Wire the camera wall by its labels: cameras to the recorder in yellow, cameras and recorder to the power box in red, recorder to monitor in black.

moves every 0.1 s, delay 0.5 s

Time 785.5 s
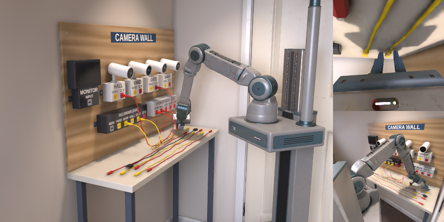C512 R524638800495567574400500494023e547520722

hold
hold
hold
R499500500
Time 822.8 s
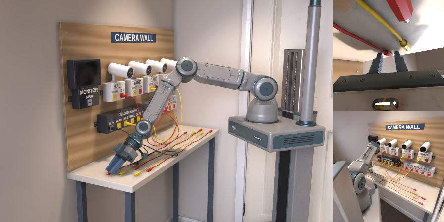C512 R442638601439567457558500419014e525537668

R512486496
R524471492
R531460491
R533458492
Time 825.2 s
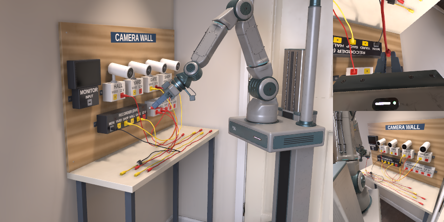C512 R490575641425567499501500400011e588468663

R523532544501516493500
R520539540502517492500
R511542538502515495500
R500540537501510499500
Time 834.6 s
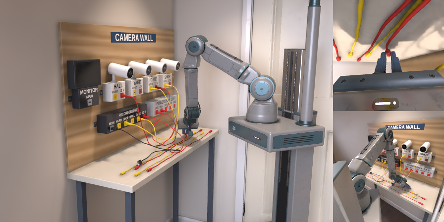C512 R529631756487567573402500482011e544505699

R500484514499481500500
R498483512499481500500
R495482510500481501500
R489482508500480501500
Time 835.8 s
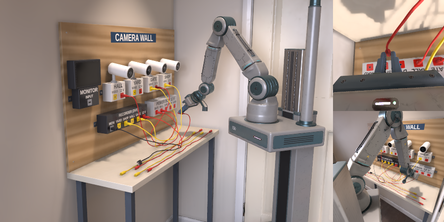C512 R521606767438567541445500416011e578485718

R500500499
R499500500
R494498503
R488497506500501500500
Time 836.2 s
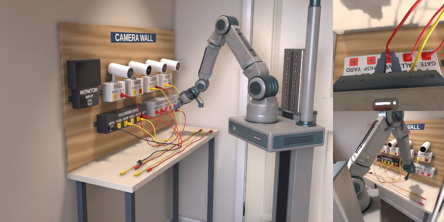C512 R514603766434567534454500411011e580484718

R487498507
R489499506500501500500
R492499505
R492500504
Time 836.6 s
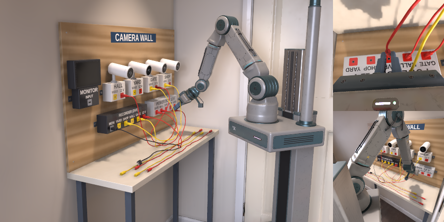C512 R513602766434567534454500411011e580485719

R492500504
R491500505
R490499504500500500500
R489499505
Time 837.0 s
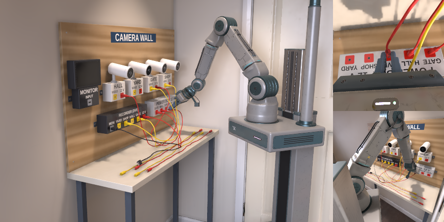C512 R508602769434567535453500412011e578486719

R490499505
hold
hold
R497499501
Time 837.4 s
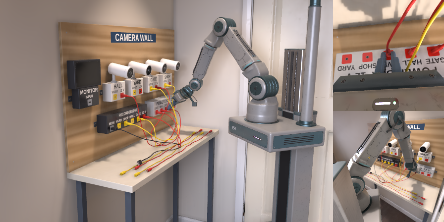C512 R505602770435567535453500412011e577487720

R501500499
R502500499
hold
hold
hold
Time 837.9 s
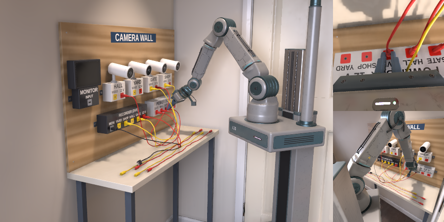C512 R505602771435568534453500412011e577487720

R501500498500500499510
R501500498500500499509
hold
hold
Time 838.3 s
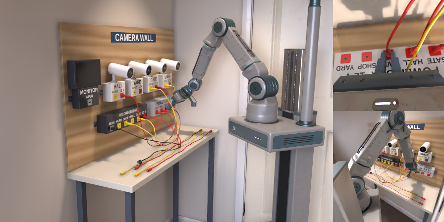C512 R505602771434567535453500412011e576487720

hold
hold
R516494491
R533488482500499500500
R544488474499495499500
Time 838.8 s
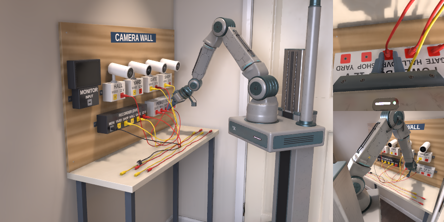C512 R505602770435567535453500412020e576487719

R546492470498490497500
R547495468497487495500
R547495465497486494516
R544495461497485494500
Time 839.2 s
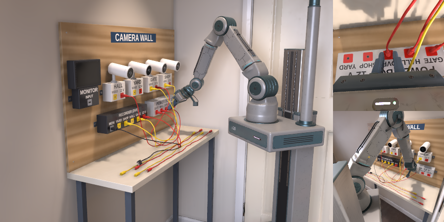C512 R512599766435567535453500412020e581483716

R537497458497484494500
R523499455495483493500
R508501451494482492500
R493502449495482493500
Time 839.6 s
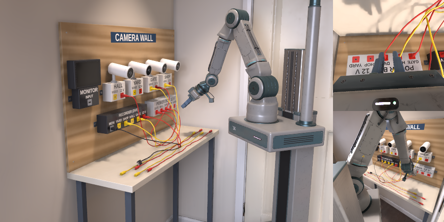C512 R532596753434572522468500405028e596475712

R482503447497481494500e493498491
R477503447499481495500e490500494
R476503448500482497500
R476504447500482499500
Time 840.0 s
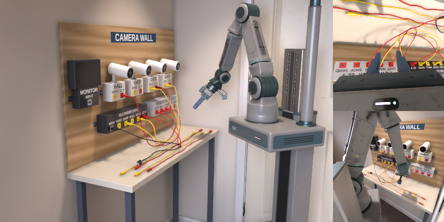C512 R542595734439579502492496400036e603470704

R475504447501483501500
R475503448501484503500
R475503448501484505500
R475504449500484506500
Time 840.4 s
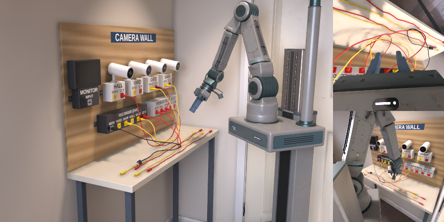C512 R533597712446583485519494402036e599470701

R475504449499485507500
R475503448498485507500
R475503448497484506500
R475503448497484505500
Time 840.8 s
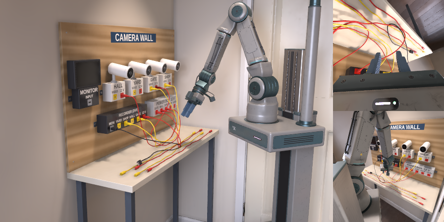C512 R522598689449582473543497410036e591472700

R475503448496485504500
R476504447496486504500
R476506449496486504500
R475512452495487504500
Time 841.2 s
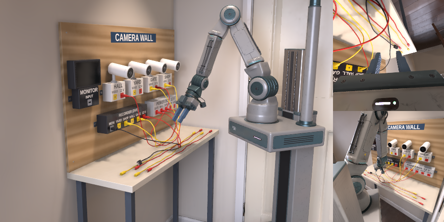C512 R511600666450576459563500422036e578477700

R474520456495489503500
R474531464497493502500
R474538474
R471541487
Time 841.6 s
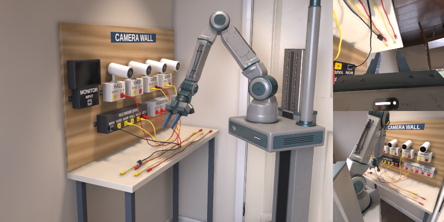C512 R501602643456571445578500438036e564485700

R467539500
R466528511
R469514516500500500500
R481504513e498516518
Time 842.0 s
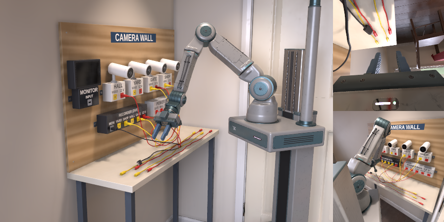C512 R489614627461567437585500447036e546501697

Re500506508
hold
R500500500
hold
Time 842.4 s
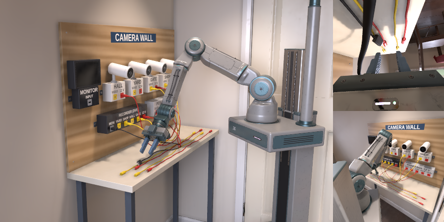C512 R475626630461567437585500447036e537517701

R499502499
R496511494
R492522490
R492525491
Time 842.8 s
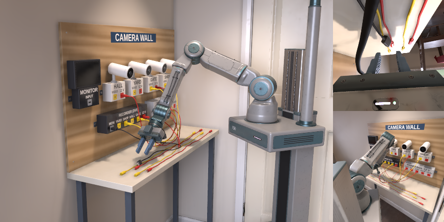C512 R474627631461567437585500447036e537518703

R496522496
R500512499
R500504500
hold
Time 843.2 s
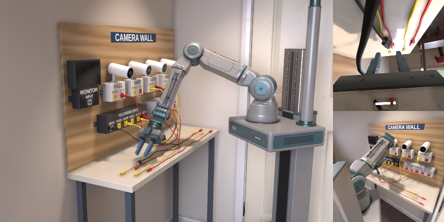C512 R472631629461567437585500447036e535523702

R500500500501500500464
hold
hold
hold
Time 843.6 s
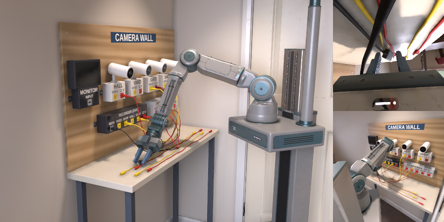C512 R471637628461567437585500447036e532528701

hold
hold
R500481500
R500463499499501500500
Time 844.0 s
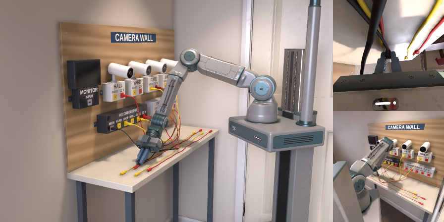C512 R471637628461567437585500447011e532528700

R501457495495503498500
R501462490490506497500
R499468488487509496500
R498472488486510496500
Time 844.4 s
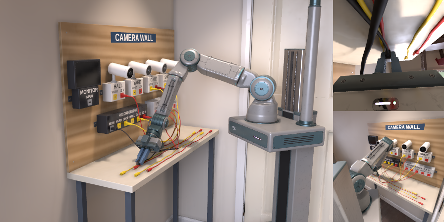C512 R471635627461567437585500447011e533526700

R496475488485510495500
R494476489485510495500
R494477490484510495500
R493478491485510496500
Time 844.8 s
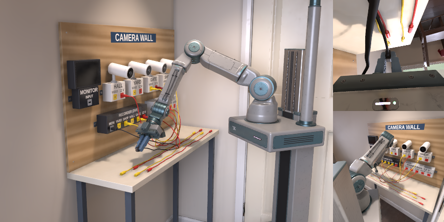C512 R471618624457561433580490440011e538516702

R492479492485510496500
R492479493485510495500
R492479493485510495500
R491479493485510496500
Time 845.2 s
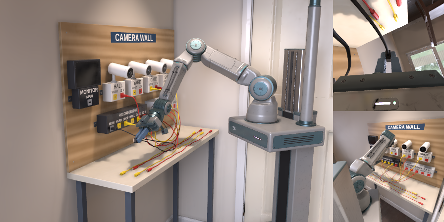C512 R469608619451548428569470434011e539515704

R491480493485510496500
R491481494485510495500
R491481494485510495500
R492481494485511496500
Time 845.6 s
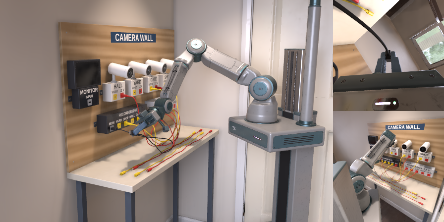C512 R466600616444537426557453433011e540515705

R491481494485511495500
R490481495485510495500
R489481497485510496500
R488482497485510496500
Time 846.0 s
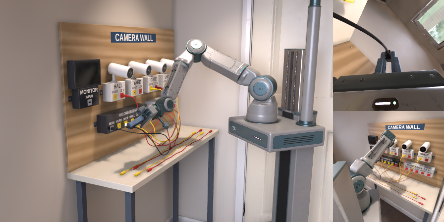C512 R461590613434524429542433439011e539516705

R486483498485510495500
R484483500485510495500
R482484502485510496500
R481486503485510496500
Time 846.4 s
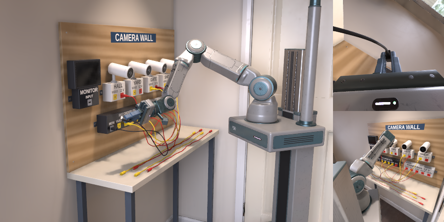C512 R457582611424513436528418450011e538516703

R479488505486511495500
R478489507486511495500
R476491508485510495500
R474493510485510496500
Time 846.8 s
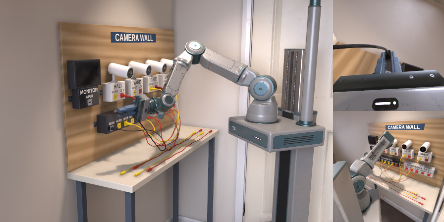C512 R451574611416505446515407467011e537519702

R474494511488508497500
R477494509492506498500
R486496505496503498500
hold
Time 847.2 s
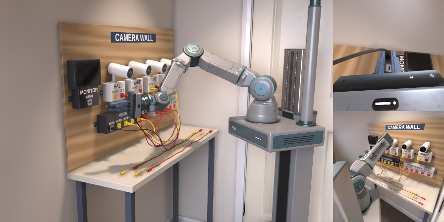C512 R441570613409501459504401487011e534523700

R500500500500500500500
hold
R500500501
hold
